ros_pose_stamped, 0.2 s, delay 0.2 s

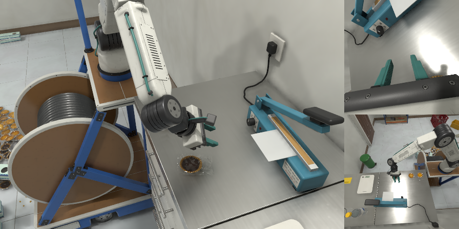R 411 -671 68, 71 12 -69, -22 -89 -39, 41. Camera 105 -1235 686, 24 73 -64, 95 -32 -2
pose: {position: {x: 0.4106, y: -0.6710, z: 0.0681}, orientation: {x: -0.901, y: 0.181, z: -0.367, w: 0.142}}
gripper: {position: 0.0408}

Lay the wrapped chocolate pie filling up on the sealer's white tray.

pose: {position: {x: 0.3284, y: -0.6890, z: 0.0724}, orientation: {x: -0.937, y: 0.156, z: -0.311, w: 0.020}}
gripper: {position: 0.0740}
